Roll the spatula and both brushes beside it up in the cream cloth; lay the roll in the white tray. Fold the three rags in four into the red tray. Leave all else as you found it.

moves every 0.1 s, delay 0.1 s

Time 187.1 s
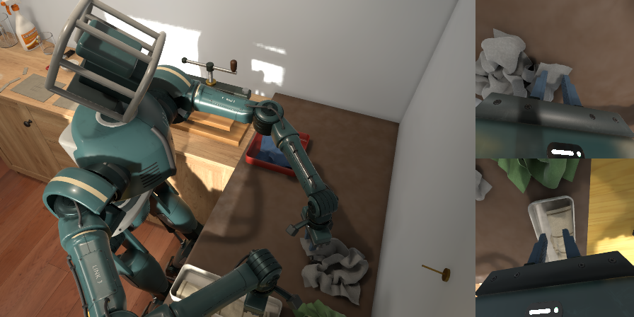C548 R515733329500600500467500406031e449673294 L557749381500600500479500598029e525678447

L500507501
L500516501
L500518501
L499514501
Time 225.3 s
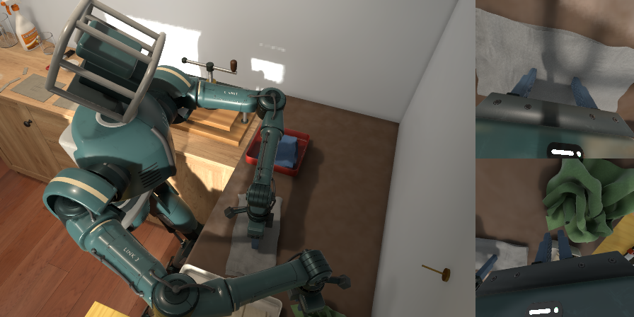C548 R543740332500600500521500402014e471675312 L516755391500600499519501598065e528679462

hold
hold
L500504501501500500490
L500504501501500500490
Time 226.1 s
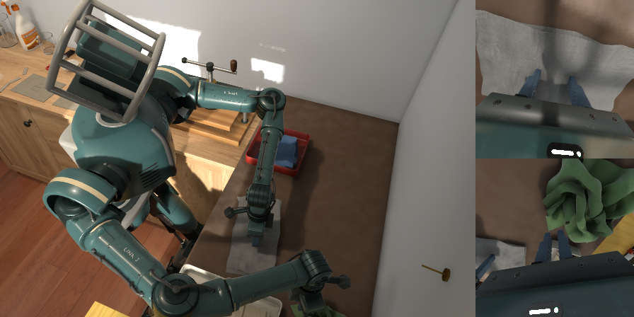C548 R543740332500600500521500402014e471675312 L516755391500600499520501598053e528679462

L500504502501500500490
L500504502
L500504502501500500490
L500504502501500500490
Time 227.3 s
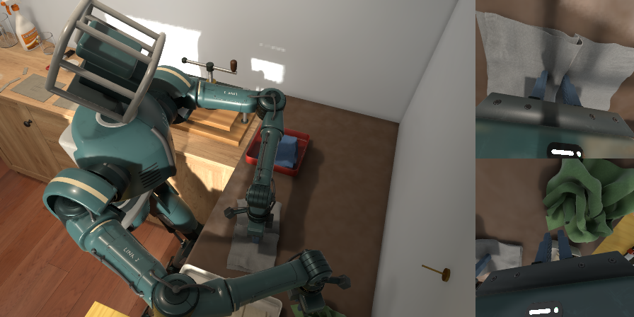C548 R543740332500600500521500402014e471675312 L516755391500600500520500598023e528679462

hold
L500504501500500500503
L500503501500500500497
L500501501
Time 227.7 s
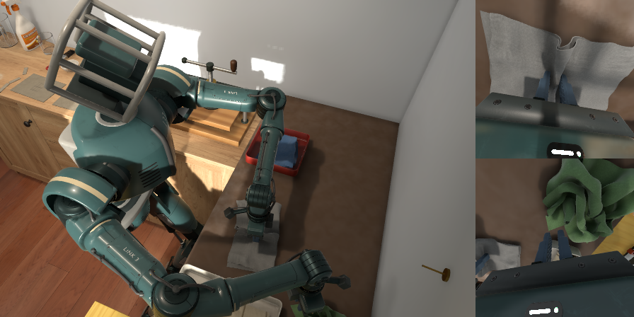C548 R543740332500600500521500402014e471675312 L516755391500600499519501598021e528678462

L500499501501500500491
L500497501501500500495
L500496501
hold
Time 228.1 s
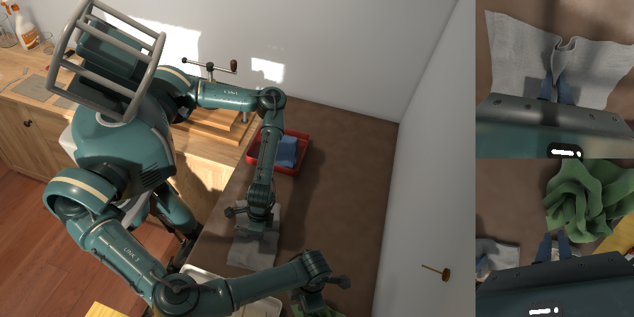C548 R543740332500600500521500402014e471675312 L516754391500600500519500598013e528677462

L500499500
L500500500500500500494
L500500500500500500494
L500500500500500500494
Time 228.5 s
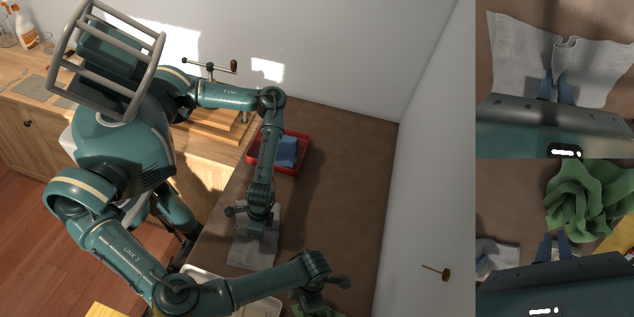C548 R543740332500600500521500402014e471675312 L516754391500600500519500598004e528677462

hold
hold
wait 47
R500498500 L500498500
R500492500e500491500 L500493500e500493500
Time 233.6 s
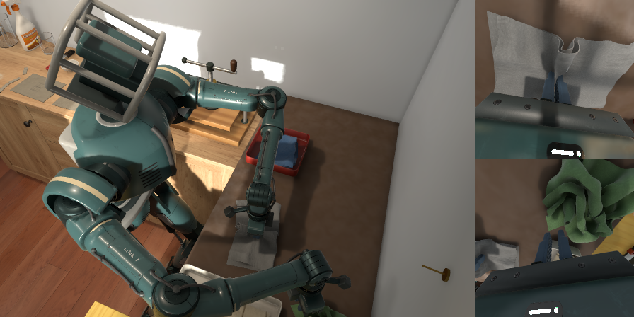C548 R543739332500600500521500402014e471675312 L516753391500600500519500598004e528677462

R500484500e500482500 L500485500e500484500
R500478500e500478500 L500478500e500479500
R500474500e500477500 L500473500e500476501
R500475500e500477500 L500474500e500477501
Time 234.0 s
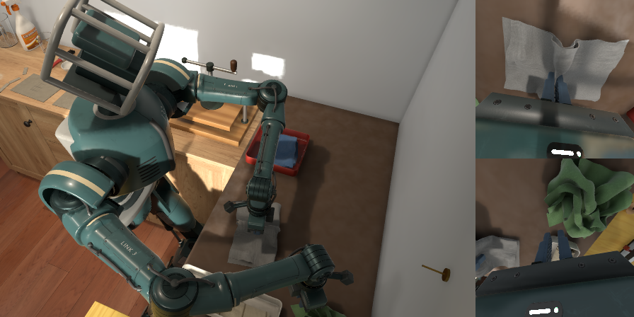C548 R543730332500600500521500402014e471666312 L516744391500600500519500598004e528669462

R500478500e500477500 L500478500e500478500
R500479500e500478500 L500480500e500479500
R500480500e500480500 L500480500e500480500
R500481500e500481500 L500481500e500480500
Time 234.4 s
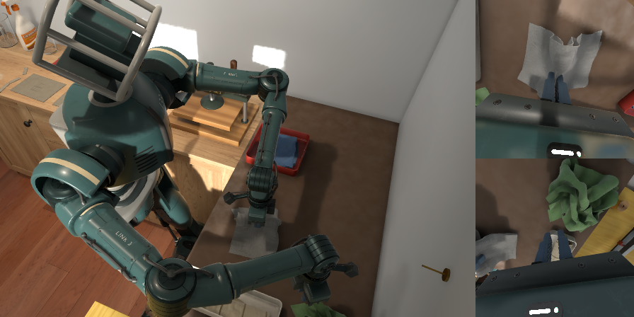C548 R543721332500600500521500402014e471656312 L516735391500600500519500598004e528659462

R500482500e500481500 L500482500e500480500
R500485500e500483501 L500485500e500483499
R500493500e500490501 Le500490499
L500499499
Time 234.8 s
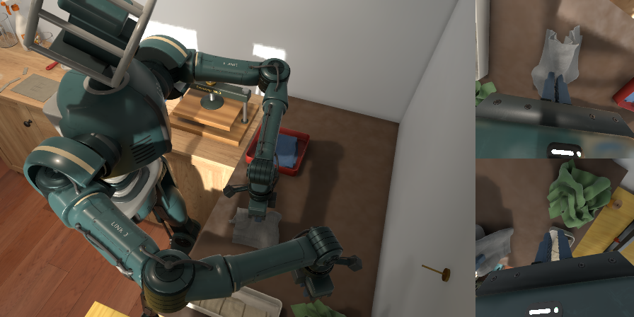C548 R543714332500600500521500402014e471649312 L516729391500600500519500598004e528652462

R500501500
hold
hold
hold
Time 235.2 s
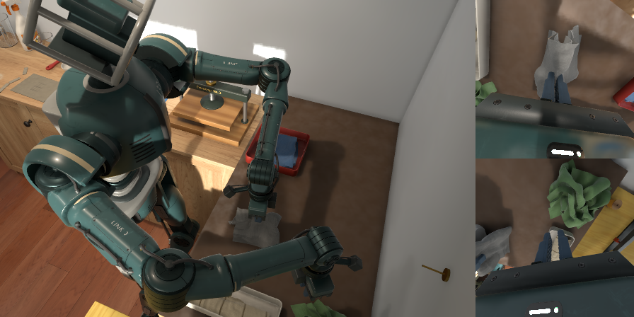C548 R543715332500600500521500402014e471649312 L516729391500600500519500598004e528652462

L502488508500502500500
L503478516500504500500
L505477524500505500500
L505484531500505500500
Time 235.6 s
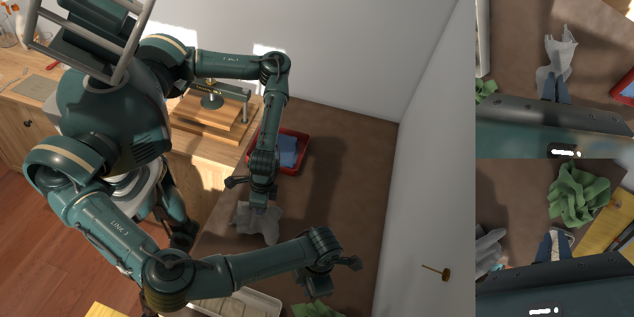C548 R543715332500600500521500402014e471649312 L518721399500600500525500597004e529648469

L506489535500504500500
L507493536500504501500
L508496537500504501500e494495537
L508499537501503500500e492494536
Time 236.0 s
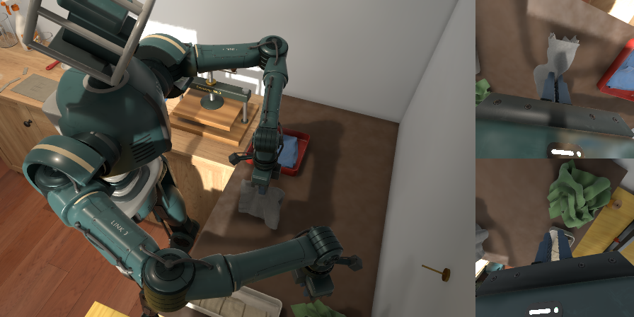C548 R543715332500600500521500402014e471649312 L521718413500600499530501595004e527646486

L508501536501503500500e491496533
L508501536
L509502535500502500500
L508504535500503500500
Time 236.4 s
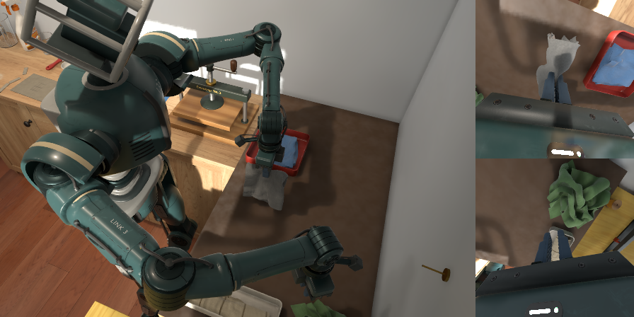C548 R543715332500600500521500402014e471649312 L525719430500600499534501594004e522645501

L509503533
L509503532501502500500
L508504530501502500500
L508504528500502501500
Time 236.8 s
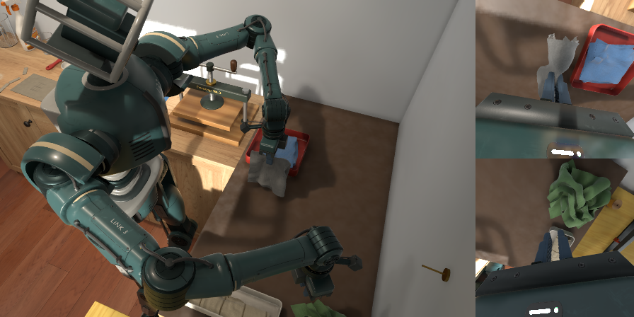C548 R543715332500600500521500402014e471649312 L529721444500600500537500593004e516646514

L508504525498501501500
L507504523496500501500
L507504521495500502500
L507505520495500502500
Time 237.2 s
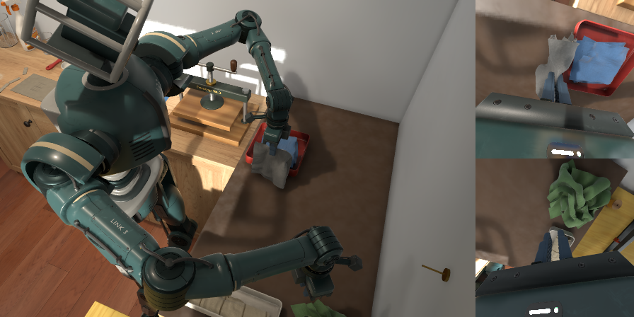C548 R543715332500600500521500402014e471649312 L532722454498600494538507592004e508647523

L506506520495500502500
L506507520495500502500
L506508520495500502500
L507509520495500502500
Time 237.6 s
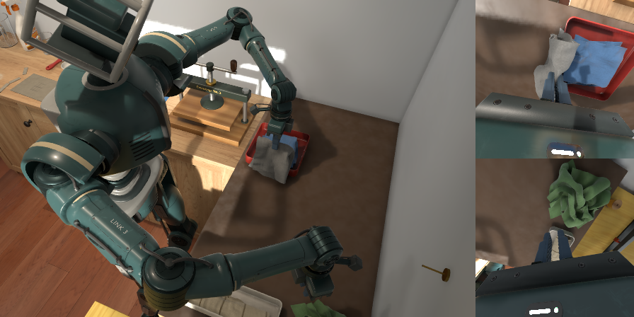C548 R543715332500600500521500402014e471649312 L535725461495599487538514592004e501648530

L506509519495500502500
L506510519495500502500
L506511519495500501500
L505510517496500501500
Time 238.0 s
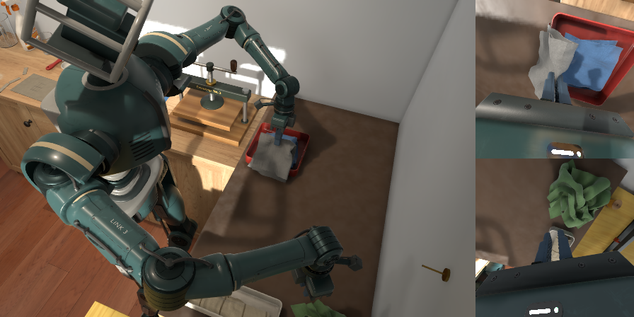C548 R543715332500600500521500402014e471649312 L538730470493598479537522590004e496649534

L503506511498500501500
hold
hold
hold
hold
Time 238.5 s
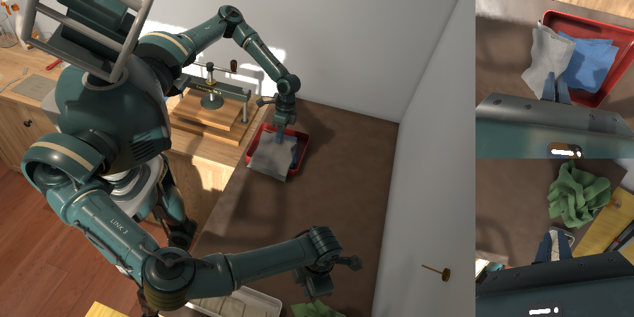C548 R543715332500600500521500402014e471649312 L539731473492597478537524590004e495649534

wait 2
L503504508497500501500e495507503
L506509516494500502500e494507504
L507511519494499503500
L508510518494499502500
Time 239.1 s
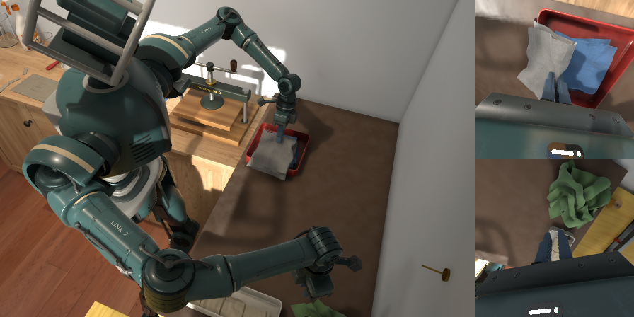C548 R543715332500600500521500402014e471649312 L541734477490596472536529589004e493651536

L507511518494500502500
L507511518493500502500
L507512518493499503500
L507513518493499503500
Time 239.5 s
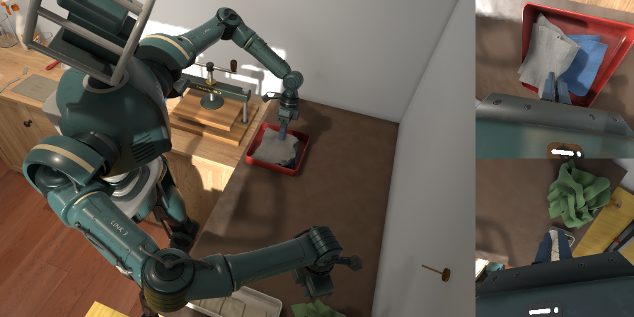C548 R543715332500600500521500402014e471649312 L544739485487592463534539586004e493652535

L506512517493499502500
L506511515494500502500
L504507509496500501500
hold
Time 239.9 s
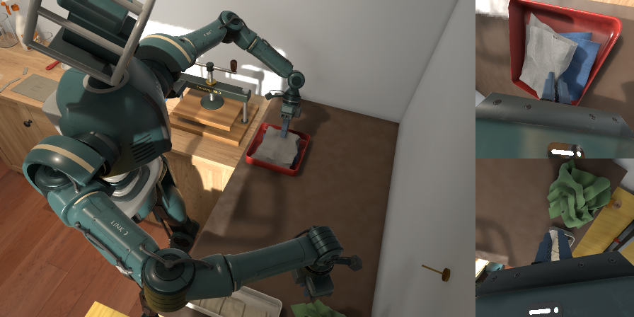C548 R543715332500600500521500402014e471649312 L547744492484587454532549581004e495655534

L500500500
hold
hold
hold
L500505500497500502500
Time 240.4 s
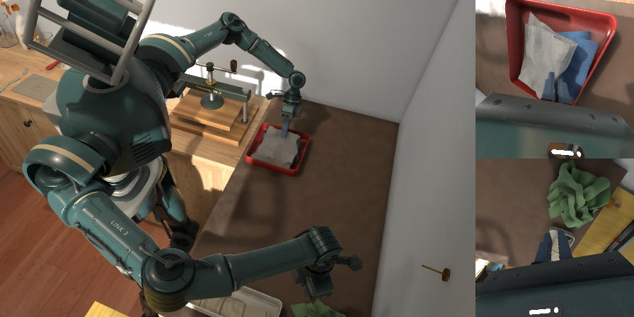C548 R543715332500600500521500402014e471649312 L547744492484587454532548582004e495655534

L500509501493500503505
hold
L501501502498500501509
hold
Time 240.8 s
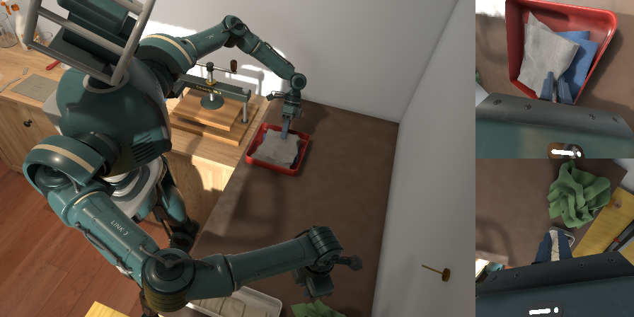C548 R543715332500600500521500402014e471649312 L547746493482584449530554578012e497657532

L500499502500500500509
L500499502
L501497503
L503489507
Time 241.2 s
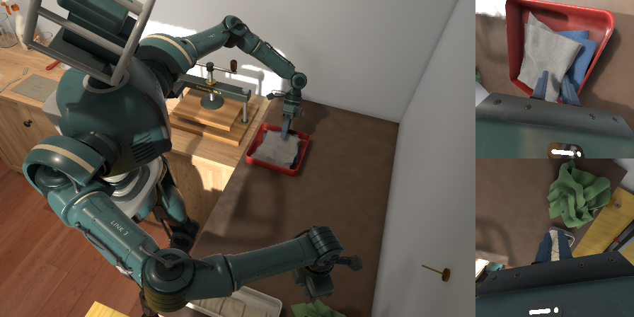C548 R543715332500600500521500402014e471649312 L547745494482584449530555578026e497657532

L504481512
L505477511502500500500
L505477508504500499500
L504480504508500497500
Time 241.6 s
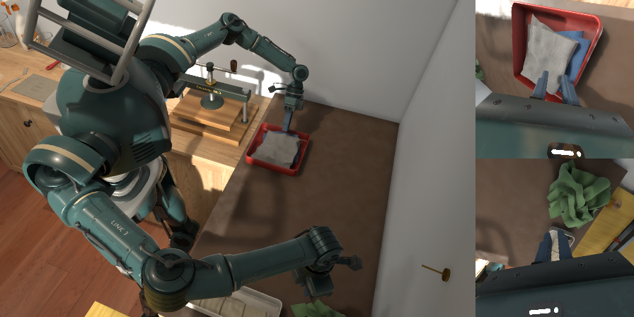C548 R543715332500600500521500402014e471649312 L549738498482585450530553579026e494654535

L503483501513500496500
L503486496516500495500
L503487493516500494500
L502488490516500494500
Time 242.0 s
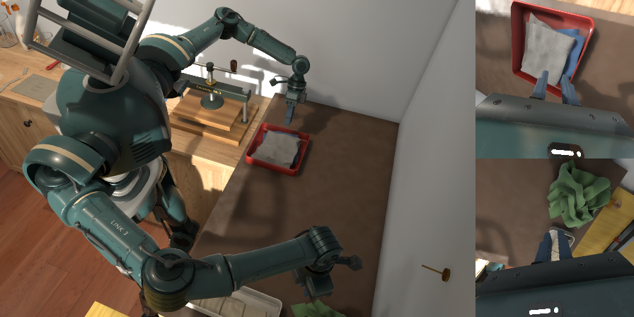C548 R543715332500600500521500402014e471649312 L550730497488594468533534588026e491651537

L502490489514500495500
L502494492509500497500
L501498497
hold
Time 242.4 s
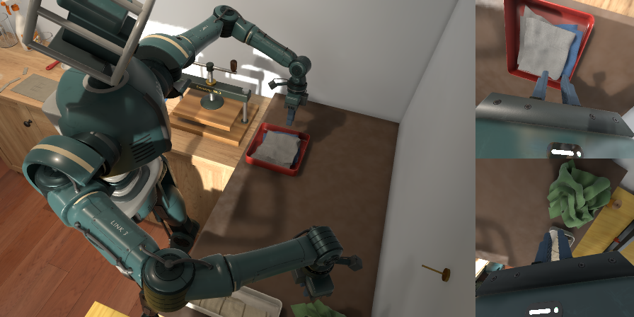C548 R543715332500600500521500402014e471649312 L551727493494599484535517592026e492650536

hold
R501503500 L507494488501500500500
R501505500 L515488475503499499503e520497488
R502507500 L520485468505499498500e526495482
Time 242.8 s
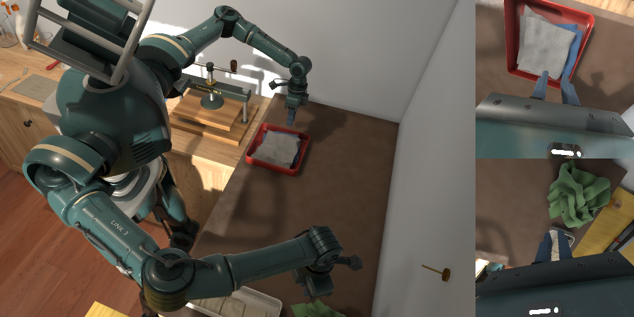C548 R543716332500600500521500402014e472650312 L554724488495599486535515592028e496649534

R502507500 L521485468505500498500
R502507501 L521486467504500498500
R502507501 L521488466505499498500
R502507501500499500500 L522488464505499498500
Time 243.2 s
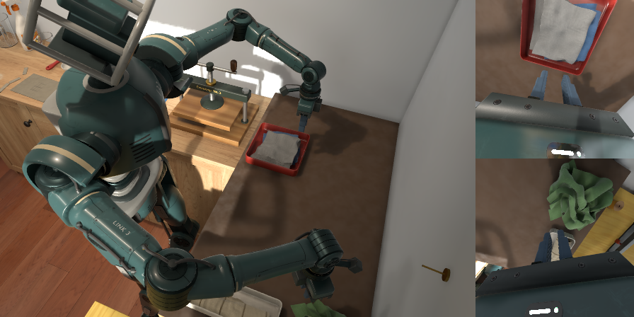C548 R544719332500600500521500402014e472652313 L563718473498600493534507594029e508648523

R502507500 L522489465504499499503
R501506500 L521491468504500499500
R501505501 L518493471504500498500e521495470
R501503500 L510496482e510496482
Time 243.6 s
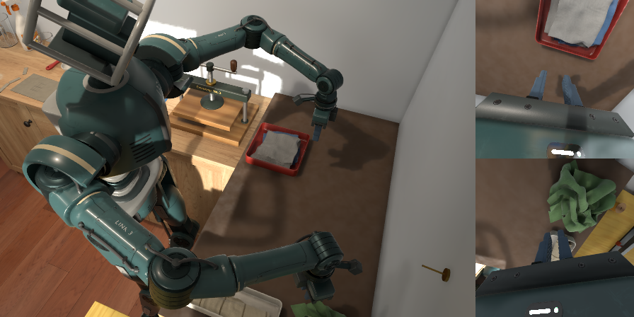C548 R545721333500600500522500402014e473653315 L571715460499600499534501594032e518647509

L503499495e503499495
Le500499500
hold
hold
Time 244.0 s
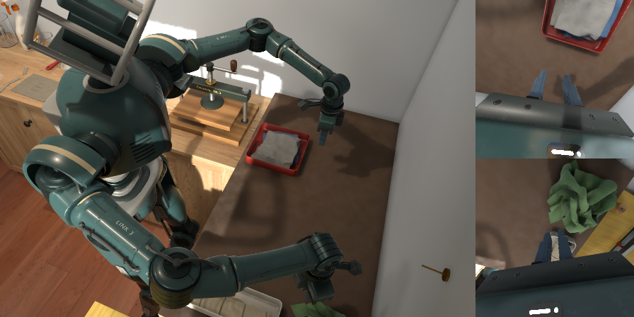C548 R545722333500600500522500402014e473653315 L573714458500600500534500594032e519646508

hold
R500502500 L500502500
R500507500e500508499 L500508500e500508499
R500515500e500516499 L500516500e500516499
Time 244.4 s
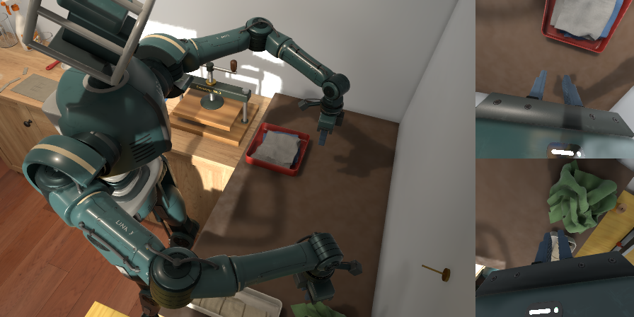C548 R545722332500600500522500402014e473654315 L573715458500600500534500594032e519647508

R500522500e499523499 L500522500e500523500
R500526500e500525500 L500526500e500526500
R500530500e500526501 L500529500e501526499
R500527500e500525501 L500527500e501525499
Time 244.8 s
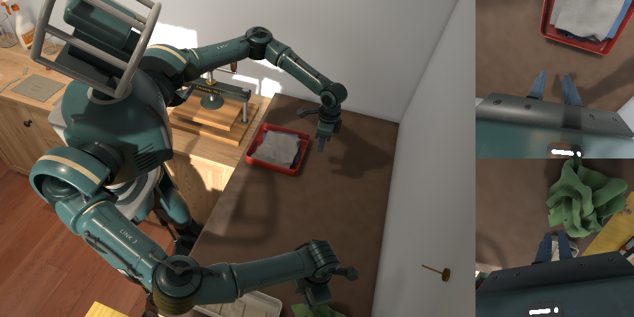C548 R545733332500600500522500402014e473665315 L573725458500600500534500594032e519658508

R500520500e500520500 L500520500e500520500
R500519500e500519499 L500518500e500519500
R500521500e500521499 L500520500e500521500
R500519500e499521499 L500519500e500521500
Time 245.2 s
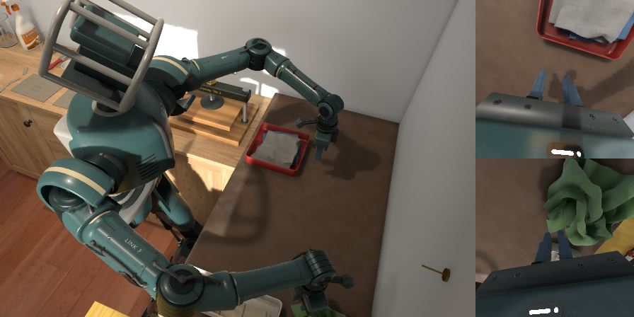C548 R545743332500600500522500402014e473674315 L573735458500600500534500594032e519667508

R500511500e499515499 L500512500e500515500
hold
hold
R500501500
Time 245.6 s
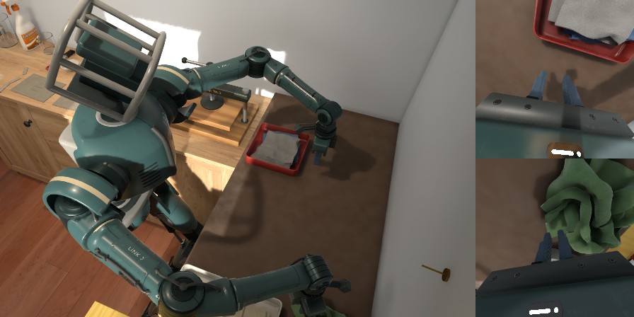C548 R545746333500600500522500402014e473678314 L573739458500600500534500594032e519671508

hold
hold
R500512501501500500500 L500500500
R500522501501501500500
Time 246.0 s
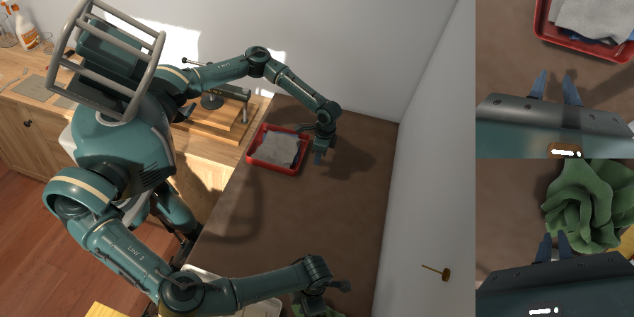C548 R545748333500600500522500402014e473679315 L573739458500600500534500594032e519671508

R500521500
R501513500
R500507501
hold
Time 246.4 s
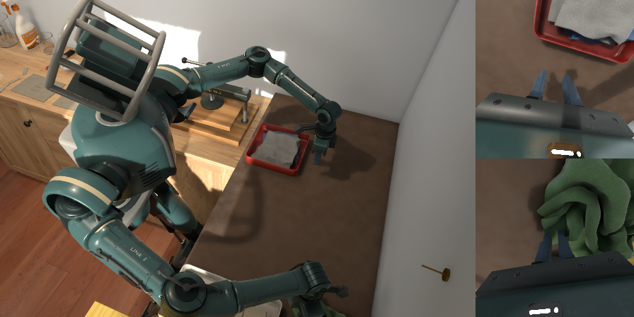C548 R545754333500600500521500402014e474682316 L573739458500600500534500594032e519671508

hold
hold
R502504509500501500500
R506504518500502500500
R508504523501503500500
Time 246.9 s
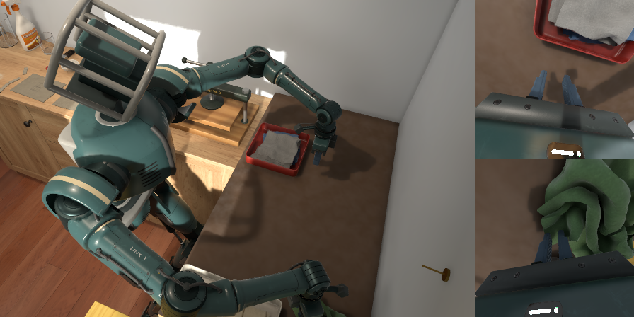C548 R546754335500600500520500402014e475682318 L573739458500600500534500594032e519671508

R507504523501504500500
R506504525500504500500
R506504526500504501500
R507503527501504501500
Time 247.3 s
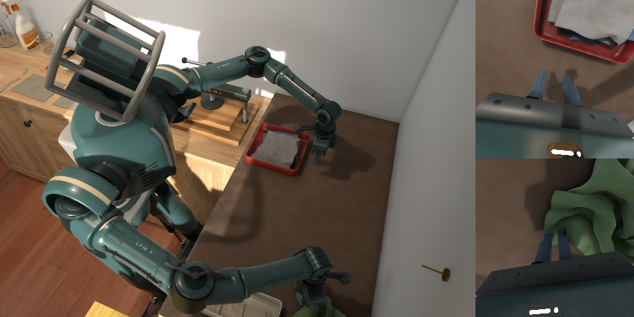C548 R549754344501600500514500401014e479683325 L573739458500600500534500594032e519671508

R506503527501504500500
R505503527500504500500
R505503528500504500500
R504503529501505500500
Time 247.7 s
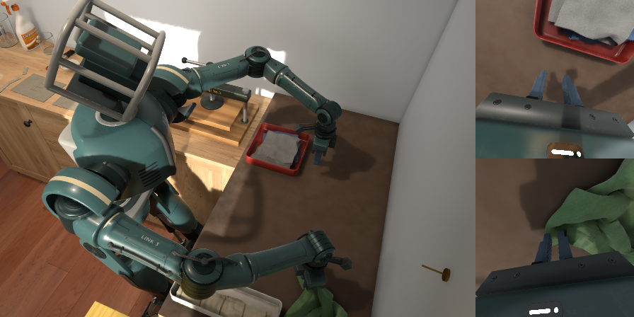C548 R552754356500600500508500400014e483683333 L573739458500600500534500594032e519671508

R503503529501505500500
R502503529500504500500
R501503529500504500500
R500503529500505500500
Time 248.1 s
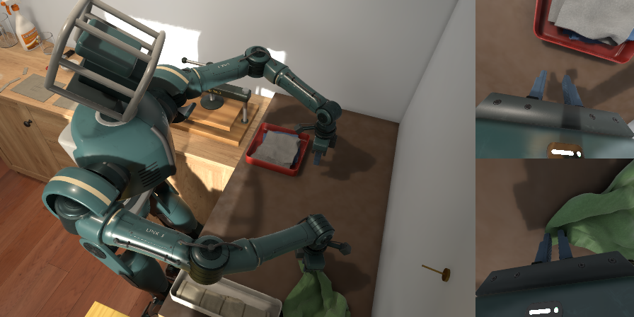C548 R554754368500600500501500400014e486684340 L573739458500600500534500594032e519671508

R498503529501505500500
R497503529501504500500
R496503529500504501500
R495503529500505501500
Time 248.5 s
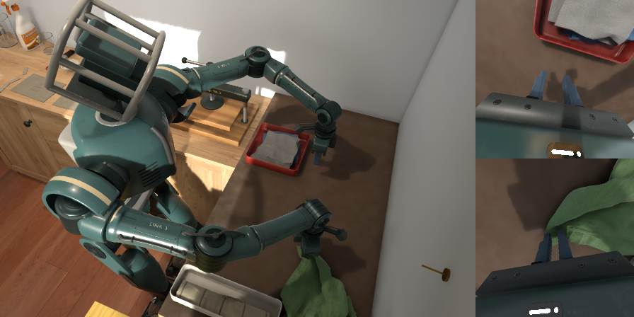C548 R553754379501600500495500400014e488684347 L573739458500600500534500594032e519671508

R495502528500505500500
R496502518
hold
hold
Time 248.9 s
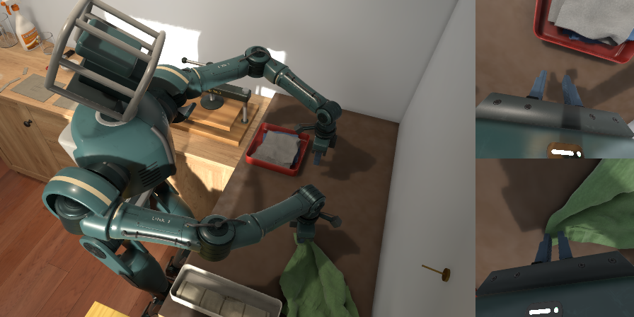C548 R552754388501600500489500401014e488684351 L573739458500600500534500594032e519671508

hold
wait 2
R499502509501501501500
R498502518501502501500
R497502523500503500500
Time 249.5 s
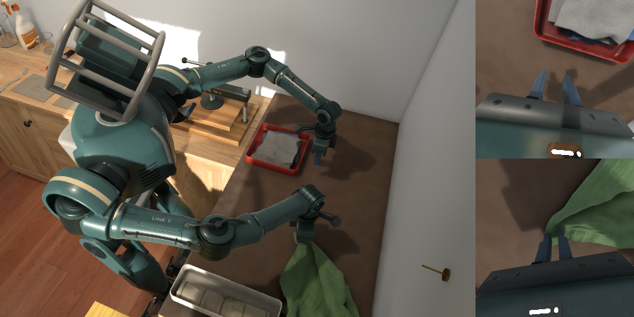C548 R552754392500600501488501401014e489684354 L573739458500600500534500594032e519671508

R496502524500503500500
R496502525500503500500
R495502525500504500500
R493502525500504500500
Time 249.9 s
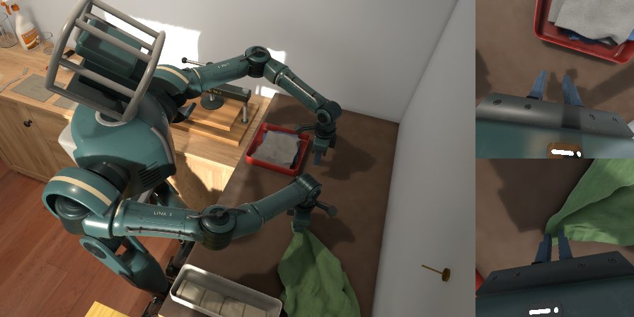C548 R551754401500600500484500401014e489685361 L573739458500600500534500594032e519671508

R492502525501503500500
R491502525501503500500
R490502524500503501500
R490502523500503501500
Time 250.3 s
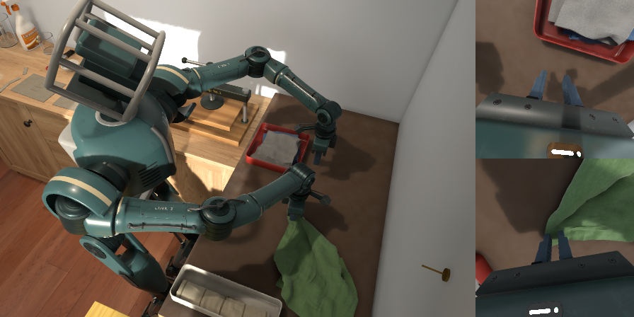C548 R548754411501600500479501402014e489685367 L573739458500600500534500594032e519671508

R489502522500503500500
R488502520500503500500
R489502518500503500500
R493502511
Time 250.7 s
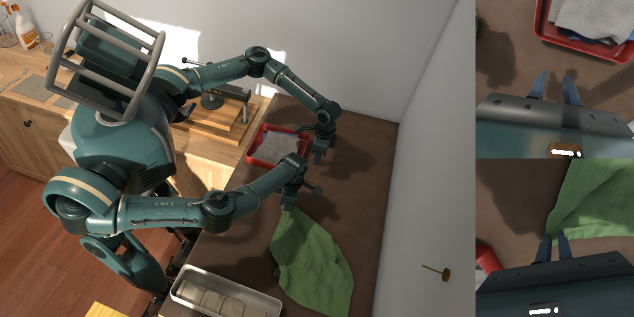C548 R544754420501600500474500403014e488685371 L573739458500600500534500594032e519671508

R497502505
hold
hold
hold
R498491498 L499499499
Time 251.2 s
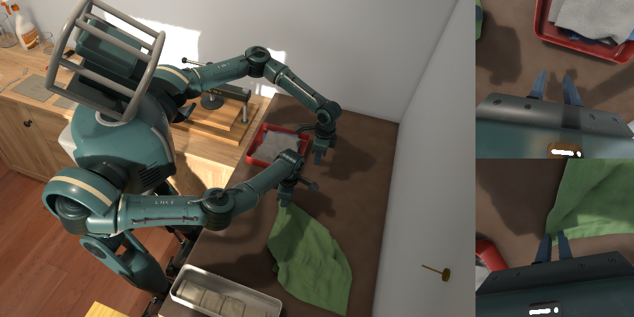C548 R543754422501600500473500404014e488685371 L573739458500600500534500594032e519671508

R497480494500501501500 L498499498
R496475486 L496498495500499500500
R493478481500501500500 L493498492
R491482475501501500500 L490498488
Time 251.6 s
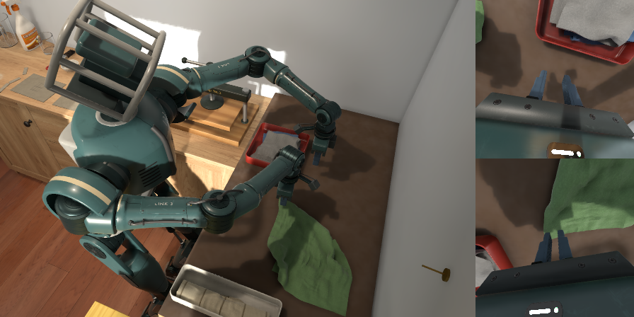C548 R541746418500600500472500404014e490680362 L571739456500600500533500594032e519671508

R490485470 L488499485
R490489467500501501500 L486500483500499500500
R490492466 L485501481
R490494466500501500500 L483501480
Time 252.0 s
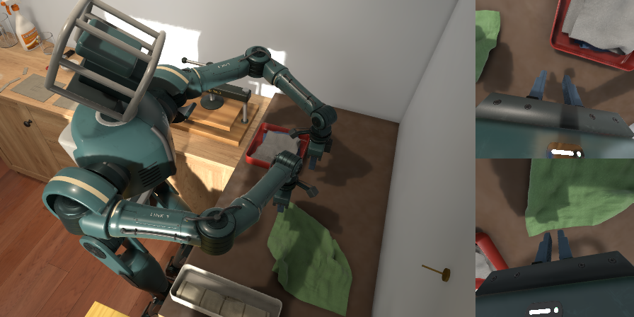C548 R536740403500600501471501404014e488676345 L565738448500600500532500595032e520671507

R490496465500501500500 L482501480
R490498465 L482502479
R491500465500501501500 L481503478e504497490
R491501465e487494470 L480503477500499500500
